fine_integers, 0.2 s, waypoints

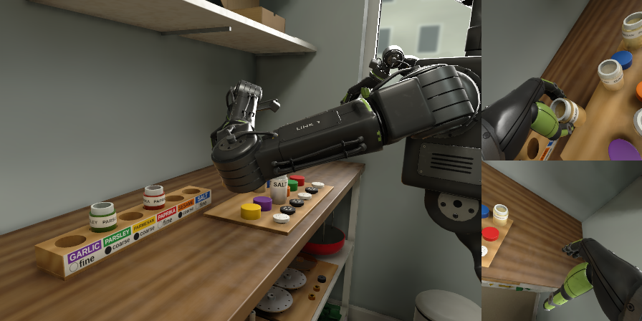R 453 -369 255, 0 -1 -100, 100 0 0, 96, tips 15 -12 123, 21 106 124, 4 106 125, -13 107 122, -28 104 102. L 565 155 123, 0 0 -100, -97 24 0, 43, tips 15 -16 124, 24 -75 125, 6 -74 125, -10 -40 60, -21 -40 54. Base. Camera -132 811 333, 69 -69 -21, -70 -71 2
45264,-36876,25529,22193,22216,-101,9600,1495,-1203,12307,2111,10564,12424,395,10632,12533,-1254,10668,12163,-2814,10435,10223,56538,15533,12312,19292,-24772,-69,4344,1490,-1607,12444,2393,-7477,12538,612,-7426,12539,-996,-3988,5975,-2136,-3983,5422,0,0,0

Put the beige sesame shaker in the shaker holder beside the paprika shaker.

45279,-36924,25509,22225,22223,-7,9600,1492,-1200,12307,2113,10562,12425,393,10631,12533,-1256,10666,12164,-2815,10434,10224,58179,24624,12960,19301,-24764,-73,2982,1720,-4299,11839,2286,-6120,12255,583,-6060,12140,-999,-4090,5762,-2147,-4109,5171,8,16,-1
